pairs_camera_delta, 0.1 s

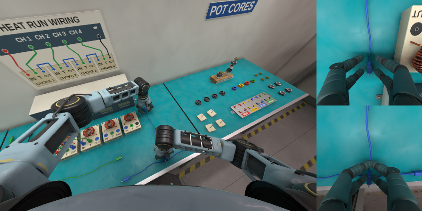R 24 247 559, 0 61 79, 93 -28 22, 0, tips 19 -2 130, 19 6 132, -19 11 130, -19 -11 130. L -89 28 729, 0 61 80, -91 32 -25, 23, tips 19 20 131, 19 -20 131, -19 -20 131, -19 20 131. Base. Head 0 53. Camera 631, 0 -60 -80

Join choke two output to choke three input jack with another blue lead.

R: position x=+0 y=+0 z=+0 thumb thumb_x=+0 thumb_y=+37 thumb_z=-33 index index_x=+0 index_y=-49 index_z=-58 middle middle_x=+0 middle_y=-47 middle_z=-49 ring ring_x=+0 ring_y=+48 ring_z=-50 | L: position x=+1 y=+10 z=+12 rotation rx=+0.1 ry=+0.2 rz=+0.1 grip=-7 thumb thumb_x=+0 thumb_y=-5 thumb_z=+0 index index_x=+0 index_y=+5 index_z=+0 middle middle_x=+0 middle_y=+5 middle_z=+0 ring ring_x=+0 ring_y=-5 ring_z=+0 | base forward=+0 left=+0 turn_left=+0.0 | head pan=-0.1 tilt=+0.0
